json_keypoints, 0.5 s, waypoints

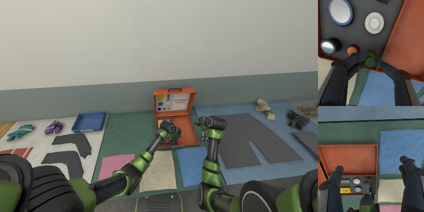R 508 -281 183, 0 0 -100, -98 -21 0, 126, tips 0 -75 146, 12 74 147, -12 74 147. L 499 -104 63, 0 0 -100, 32 -95 0, 16, tips 0 17 145, 12 -16 146, -12 -16 146. Base. Camera 112 2 900, 67 3 -74, 4 -100 0
{"right": {"points": [508.0, -280.7, 303.3, 579.1, -265.5, 183.1, 436.1, -295.5, 183.5], "thumb": [0.0, -74.9, 145.6], "index": [11.5, 73.6, 146.7], "middle": [-11.5, 73.6, 146.7]}, "left": {"points": [498.7, -104.0, 183.0, 504.2, -121.1, 63.1, 493.0, -87.3, 63.0], "thumb": [0.0, 16.6, 144.6], "index": [11.5, -15.8, 145.7], "middle": [-11.5, -16.2, 146.1]}, "base": [0.0, 0.0, 0.000]}

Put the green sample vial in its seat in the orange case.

{"right": {"points": [507.9, -280.3, 303.3, 579.1, -265.5, 183.1, 436.1, -295.9, 183.5]}, "left": {"points": [499.3, -103.6, 171.9, 502.7, -113.8, 51.9, 496.0, -93.8, 51.9], "thumb": [0.0, 10.4, 142.6], "index": [11.5, -11.7, 144.8], "middle": [-11.5, -9.6, 144.0]}, "base": [-0.3, 0.0, 0.000]}
